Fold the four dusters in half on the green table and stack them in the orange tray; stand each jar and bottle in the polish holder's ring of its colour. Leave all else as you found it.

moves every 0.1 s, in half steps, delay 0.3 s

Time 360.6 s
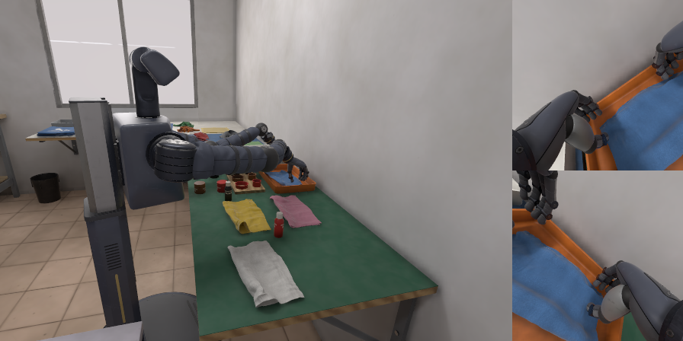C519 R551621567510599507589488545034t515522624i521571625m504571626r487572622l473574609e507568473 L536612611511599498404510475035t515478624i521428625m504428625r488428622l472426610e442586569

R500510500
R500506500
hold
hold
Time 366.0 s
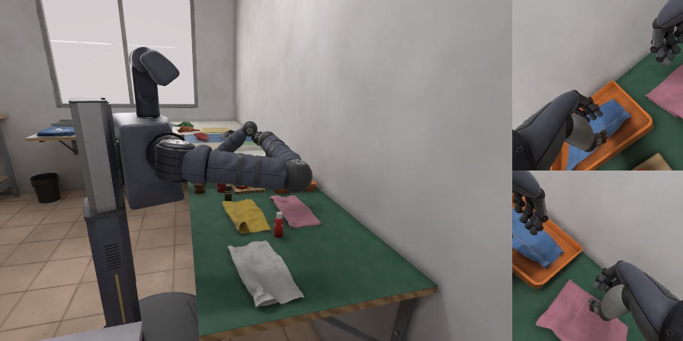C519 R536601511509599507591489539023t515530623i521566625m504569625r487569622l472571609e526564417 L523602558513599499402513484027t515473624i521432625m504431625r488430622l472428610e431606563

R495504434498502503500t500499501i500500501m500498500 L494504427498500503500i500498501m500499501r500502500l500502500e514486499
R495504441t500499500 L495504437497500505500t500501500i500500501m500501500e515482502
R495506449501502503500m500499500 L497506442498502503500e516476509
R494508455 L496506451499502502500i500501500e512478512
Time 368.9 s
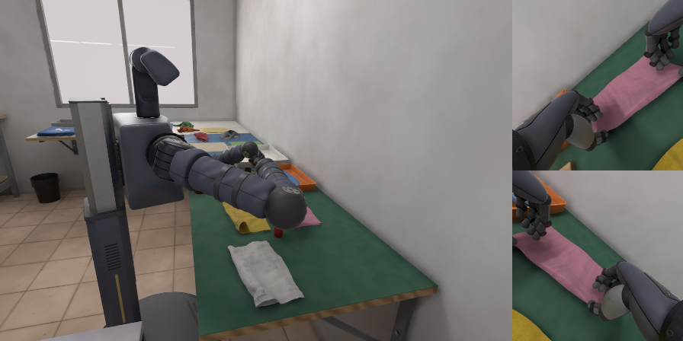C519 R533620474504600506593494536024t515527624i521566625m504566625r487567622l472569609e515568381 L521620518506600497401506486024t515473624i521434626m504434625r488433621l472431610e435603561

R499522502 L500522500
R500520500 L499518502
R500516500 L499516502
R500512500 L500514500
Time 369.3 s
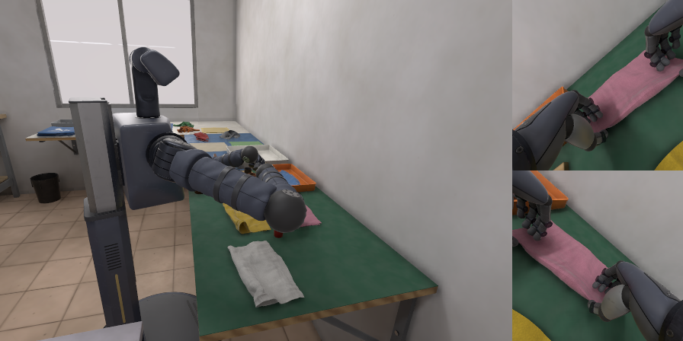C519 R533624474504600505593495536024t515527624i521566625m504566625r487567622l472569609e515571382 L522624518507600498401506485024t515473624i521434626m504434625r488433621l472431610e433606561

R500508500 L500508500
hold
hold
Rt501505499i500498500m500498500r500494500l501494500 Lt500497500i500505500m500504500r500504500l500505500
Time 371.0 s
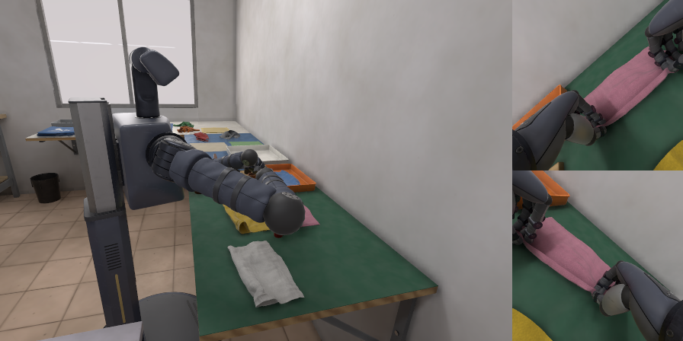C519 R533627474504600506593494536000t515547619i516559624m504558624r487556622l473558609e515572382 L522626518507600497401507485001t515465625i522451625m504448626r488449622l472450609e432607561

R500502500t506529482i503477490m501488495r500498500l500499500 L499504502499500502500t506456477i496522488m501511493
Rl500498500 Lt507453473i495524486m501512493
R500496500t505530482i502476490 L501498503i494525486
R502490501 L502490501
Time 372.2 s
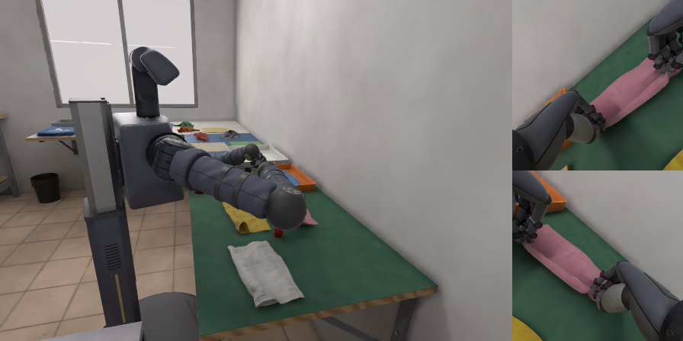C519 R534620475504600506593494536000t518550619i523559626m504552623r487551622l472553609e516568382 L523620519506600497401506485000t515461624i522449626m503451625r488453622l472451609e435603561

R500500500
Rt503529481i496473487 Li495528485
Rl500499500 Lt506459474
hold
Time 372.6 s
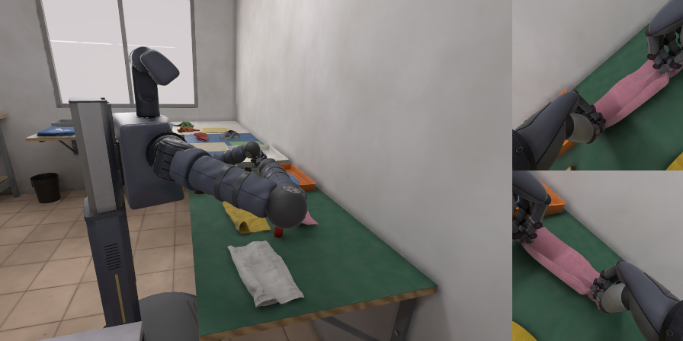C519 R535619475504600506593494536000t518550620i523558626m505551624r487550622l472552609e516568382 L524618519506600497401506485000t515460624i522449626m503451625r488453622l472451609e436603561

Rr500499500
R498498499m500490495
hold
L500500500
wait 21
R506492501 L506492501
R514484504 L514482504
R520478505 L519476504
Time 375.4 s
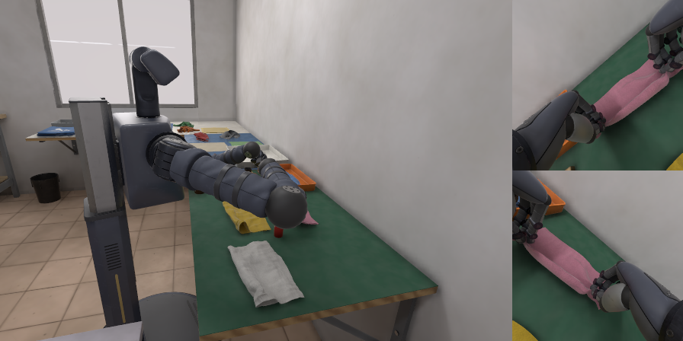C519 R535618475504600506593494536000t518550620i523559626m505552624r487549622l472551609e516568382 L524618519506600497401506485000t516459624i523448626m503451625r488453622l472451609e436603561

R522474506501498498500 L519474504
R522472506 L520472505
R524470507 L522470506501500498500
R524468510 L524466510
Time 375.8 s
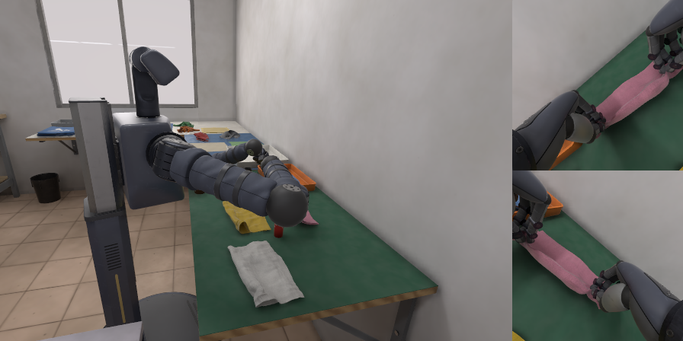C519 R539614476504600506593494537000t518550620i523559626m505552624r487549622l472551609e517566382 L527614520506600497401506485000t516459624i523448626m503451625r488453622l472451609e440600560

R526466511 L524464510e520470502
R526462511499500497500 L523462511
R525460512 L523462511501500498500
R524460514501500498500 L524460514500500496500
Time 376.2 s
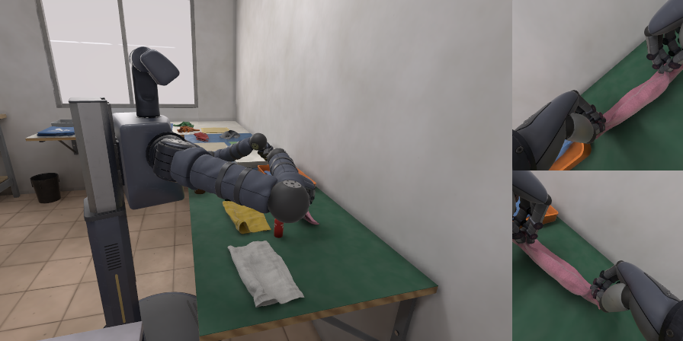C519 R544608478504600506593494537000t518550620i523559626m505552624r487549622l472551609e518564384 L532608521507600497401506485000t516459624i523448626m503451625r488453622l472451609e444594560

R526458515502500497500e509484517 L526456515501500494500
R527456518501500494500e510478515 L527456518501498494500
R524458519502498492500e508486521 L523458520501498494500
R517462522501498494500e509490524 L516462524501498494500
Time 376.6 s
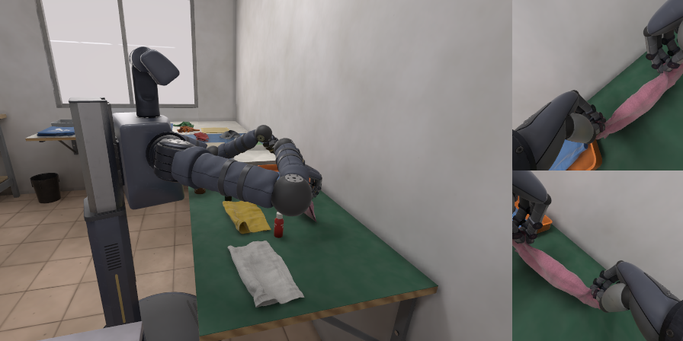C519 R550598481506600507593492537000t518550620i523559626m505552624r487549622l472551609e520561388 L538598524509600498402509485000t516459624i523448626m503451625r488453622l472451609e448588559

R512466523501498494500 L511466525501498494500
R505472526501498494500 L507474527501498494500
R503476530501498494500 L503476530
R501480533 L500480532502498497500
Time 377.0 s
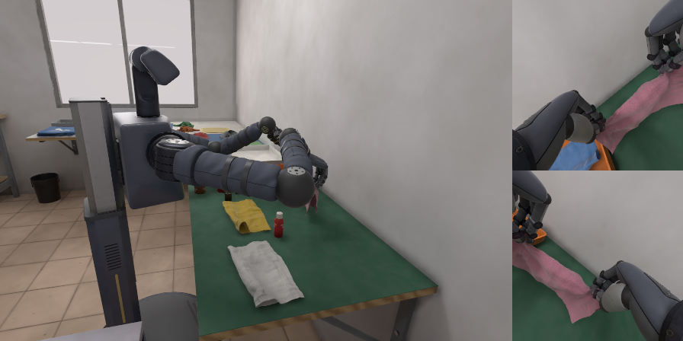C519 R554590485510599507592488538000t518550620i523559626m505552624r487549622l472551609e522558392 L542590529513599499402513484000t516459624i523448626m503451625r488453622l472451609e450583560

R500482535502500497500 L499482534500498496500
R498484536500500496500 L498486536500500496500
R498486536500498496500 L498488536502500497500
R497490533 L498490531
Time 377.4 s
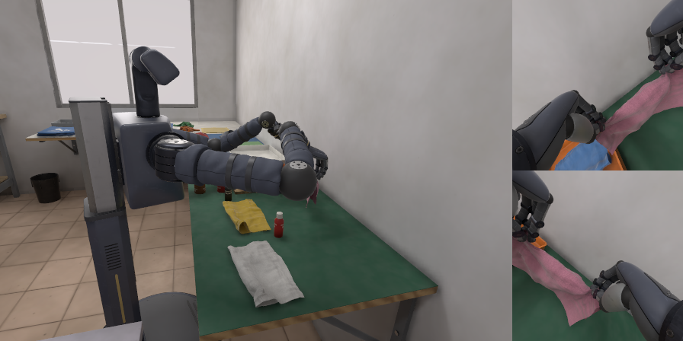C519 R555585492514599508591484539000t518550620i523559626m505552624r487549622l472551609e524557399 L543585535516599500403516483000t516459624i523448626m503451625r488453622l472451609e448581563

R498494527501500498500 L498494527501498498500
R498496515501500498500 L500496516
hold
hold
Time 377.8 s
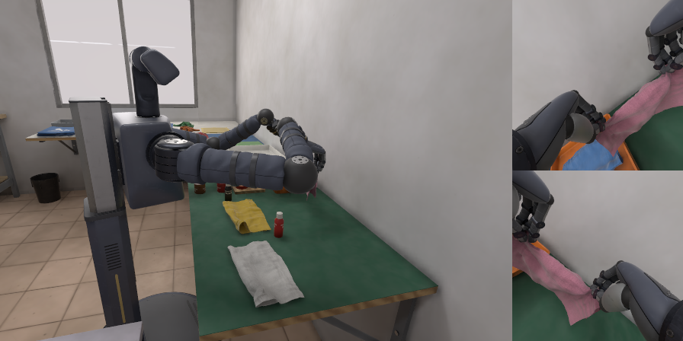C519 R555583500516598509590482539000t518550620i523559626m505552624r487549622l472551609e526556406 L543582543519598501403519482000t516459624i523448626m503451625r488453622l472451609e446580566

L498500499
hold
R500500500
hold
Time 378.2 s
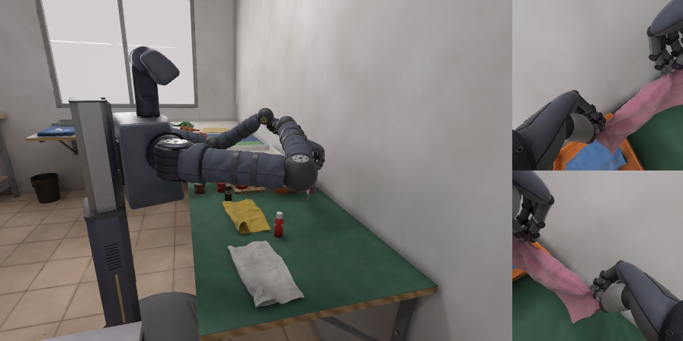C519 R555582501516598509590481539000t518550620i523559626m505552624r487549622l472551609e526556407 L543582544519598501403519482000t516459624i523448626m503451625r488453622l472451609e446580567

hold
hold
L500500500
hold
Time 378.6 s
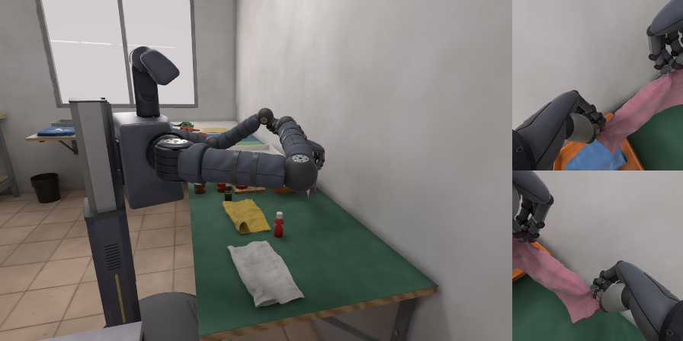C519 R555582501516598509590481539000t518550620i523559626m505552624r487549622l472551609e526556407 L543582544519598501403519482000t516459624i523448626m503451625r488453622l472451609e446580567

R499500502
R498498511 L498498511
R498496522501500498500 L497496524499500497500
R497494533e505490531 L497494533
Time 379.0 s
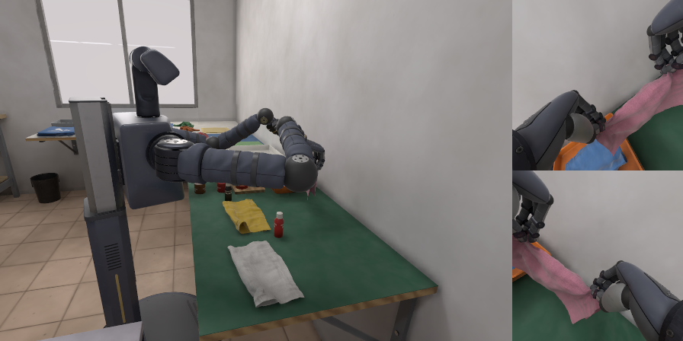C519 R555582501516598509590481539000t518550620i523559626m505552624r487549622l472551609e526556407 L543582544519598501403519482000t516459624i523448626m503451625r488453622l472451609e446580567

R497494537499500497500 L497494537499500497500
R497492540500498496500 L497492540502500497500
R496492542 L496492542502500497500
R496492546502500497500 L497492545500500496500
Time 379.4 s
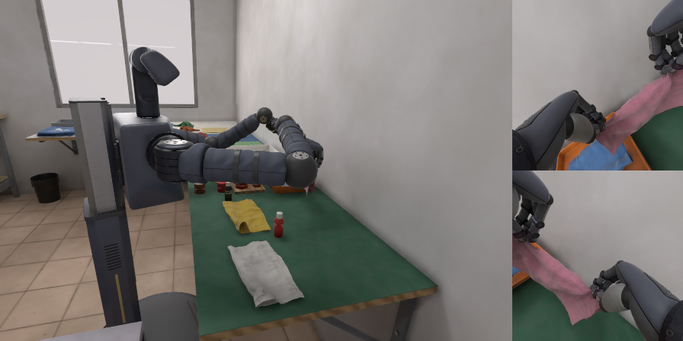C519 R554581507518598509590480540000t518550620i523559626m505552624r487549622l472551609e527555413 L542581551520598501404520482000t516459624i523448626m503451625r488453622l472451609e444580569

R497494549501500494500 L496494551500498496500
R495496553501498494500 L495496553500498496500
R495494553501498494500 L496496554501498494500
R496496554501500494500 L496496554501498494500e479496520
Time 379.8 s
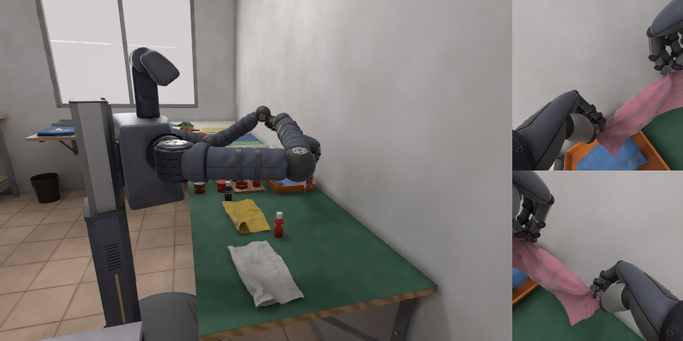C519 R554580517521597510589477540000t518550620i523559626m505552624r487549622l472551609e527554423 L542580561523597502404523482000t516459624i523448626m503451625r488453622l472451609e441580573

R497498556501500494500 L495498555501500494500
R495500560503498495500 L498500559501500494500
R497500561503498495500e489494549 L498502562501498494500
R501502561502498492500 L500500563501496494500
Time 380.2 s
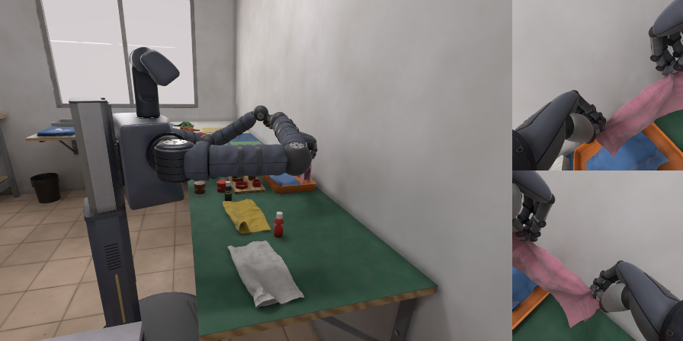C519 R553579531525596511587473541000t518550620i523559626m505552624r487549622l472551609e526554434 L541579575528596503406528481000t516459624i523448626m503451625r488453622l472451609e436580577

R503500562502498492500 L500500563501496494500
R503502562501498494500 L504502560502498492500
R504502560502498492500 L505502559502498492500
R506504557502498492500 L506504557501496494500
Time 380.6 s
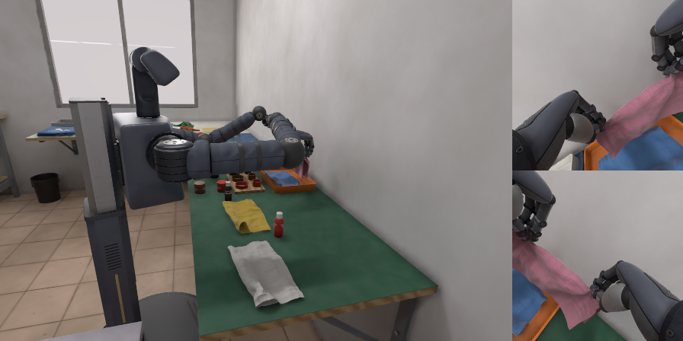C519 R553579543529595513585469541000t518550620i523559626m505552624r487549622l472551609e523553446 L541579587532595504407532479000t516459623i523448626m503451625r488453622l472451609e433579580

R507504551501498491500 L506502552501496491500
R508502546502498492500 L508502546501498491500
R508504542503498490500 L510504543502498492500
R511510537503498490500 L513510538502498492500
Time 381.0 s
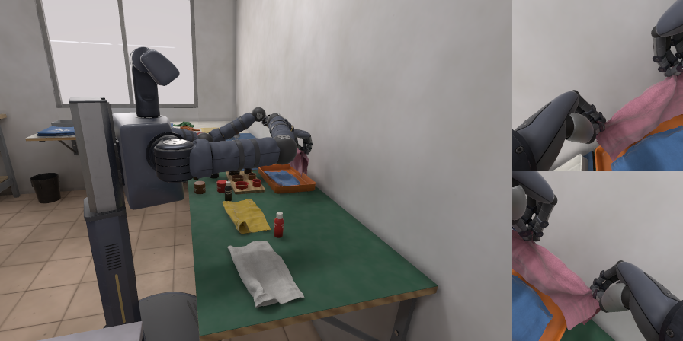C519 R555580556534593513583464543000t518550620i523559626m505552624r487549622l472551609e518554458 L543580600537593506410537478000t516459623i523448626m503451625r488453622l472451609e432579581

R514514531502500492500e483504529 L514516531502498492500
R517520526502500492500e484504528 L517522526502498492500
R518524525502498492500 L516524524501498491500
R517526519502498492500 L517526519501498491500
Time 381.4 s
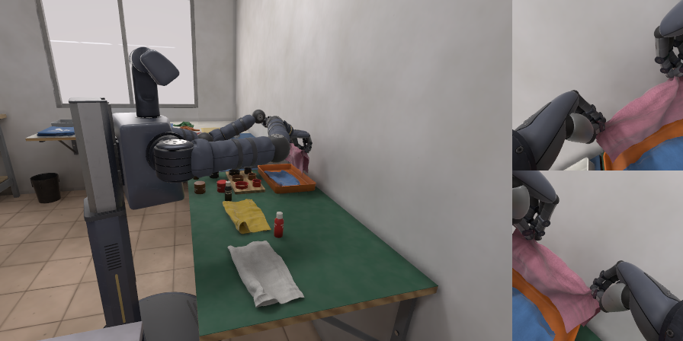C519 R558582565539591515580458543000t518550620i523559626m505552624r487549622l472551609e514555466 L546582608542590507413543477000t516459623i523448626m503451625r488453622l472451609e433578580

R517522515502498492500 L517524515501498494500
R508514510 L511514509502498497500
hold
hold
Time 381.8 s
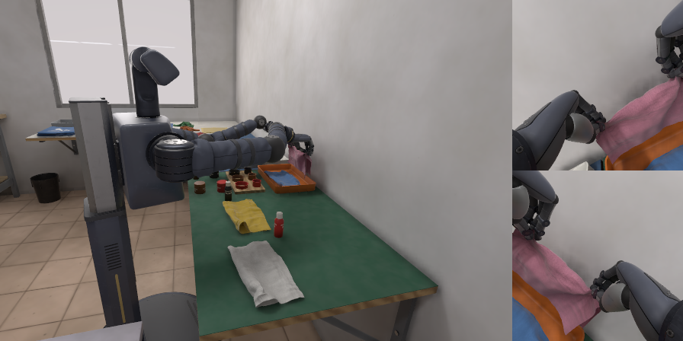C519 R562587570544588517577453543000t518550620i523559626m505551624r487549622l472551609e511558470 L549588613547588508415548476000t516459623i523448626m503451625r488453622l472451609e435580578

hold
R501500498
hold
hold
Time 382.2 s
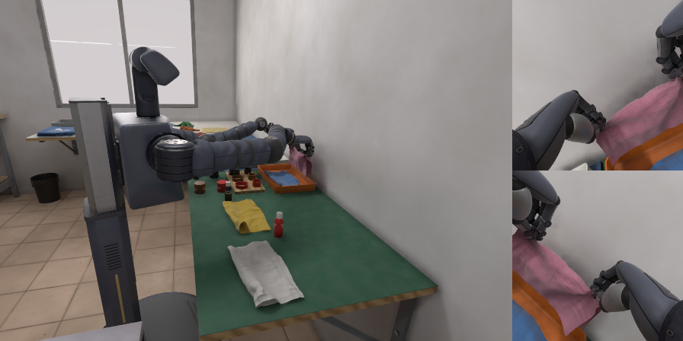C519 R562588570545588517577453543000t518550620i523559626m505551624r487549622l472551609e511558470 L550588613548587509416548476000t516459623i523448626m503451625r488453622l472451609e435580578

R501498498
hold
hold
R500500500
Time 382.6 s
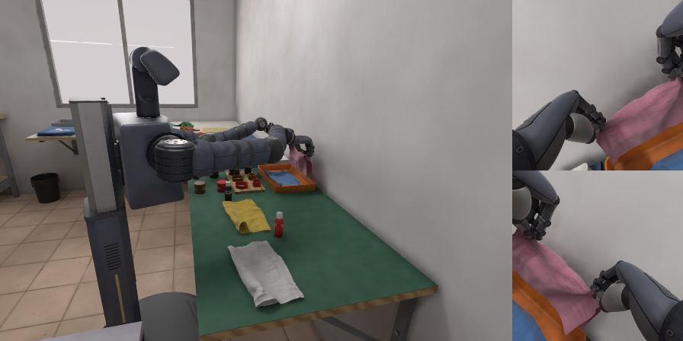C519 R562588570545588517577453543000t518550620i523559626m505551624r487549622l472551609e511558470 L550588613548587509416548476000t516459623i523448626m503451625r488453622l472451609e435580578

hold
R500500500
hold
hold
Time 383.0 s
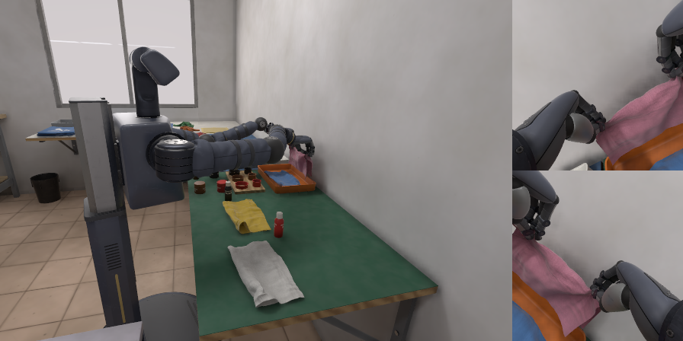C519 R562588570545588517577453543000t518550620i523559626m505551624r487549622l472551609e511558470 L550588613548587509416548476000t516459623i523448626m503451625r488453622l472451609e435580578

hold
hold
R498504499 L498504499
R499510497 L498510499
R498514496 L498514499
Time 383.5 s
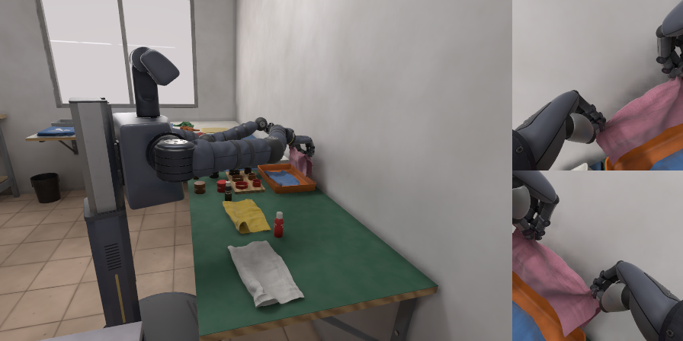C519 R562588570545588517577453543000t518550620i523559626m505551624r487549622l472551609e511558470 L550588613548587509416548476000t516459623i523448626m503451625r488453622l472451609e435580578

R497514498499500502500 L499514497
R497514498 L499516497
R495514497499500502500 L497516498499502502500
R493516496 L497516498
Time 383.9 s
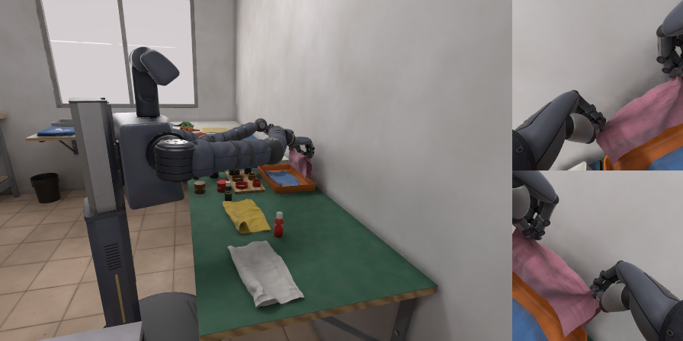C519 R562590569544588517577453543000t518550620i523559626m505551624r487549622l472551609e511559469 L550590613548587509416548476000t516459623i523448626m503451625r488453622l472451609e434582578

R491516495501500503500 L497516498499500502500
R490516497500502504500 L495518497
R489514496500502504500 L492518498501500503500
R483514497500502504500 L489518498500500504500
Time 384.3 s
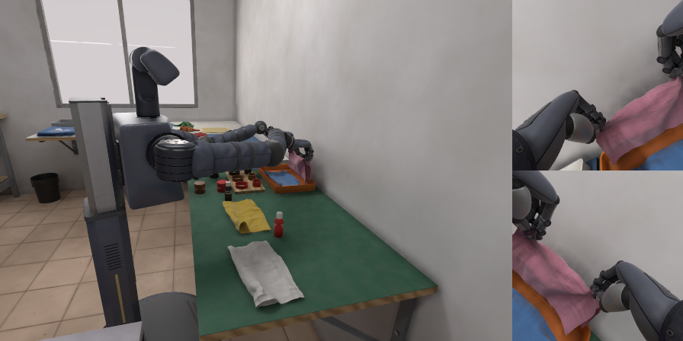C519 R560594569543589516578454543000t518550620i523559626m505551624r487549622l472551609e512561469 L549594613547588508415547476000t516459623i523448626m503451625r488453622l472451609e434583578

R484514495499502506500 L488518497499502506500
R484516495499500506500 L487518495499502506500
R484516495499502506500 L485516494499502506500
R482514494499502506500e502496497 L484516495499502506500
